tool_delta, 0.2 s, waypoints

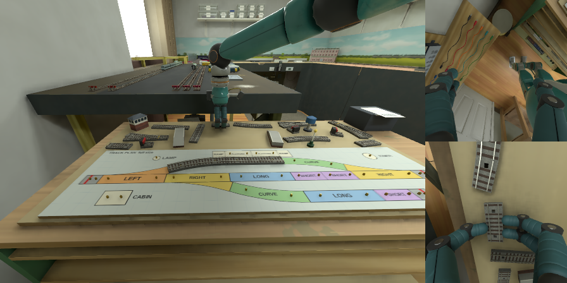R 27 240 542, 2 100 -2, 2 -2 -100, 21, tips 0 -21 129, 12 17 130, -12 17 130. L -388 -88 -228, 0 100 0, 79 0 61, 126, tips 0 75 145, 12 -74 147, -12 -74 147. Base. Head -43 30. Camera 253, 0 49 87, 100 0 0

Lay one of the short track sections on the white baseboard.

R500500480500500500485t500510496i500492497m500494498 L500500500 B500500500 E501500
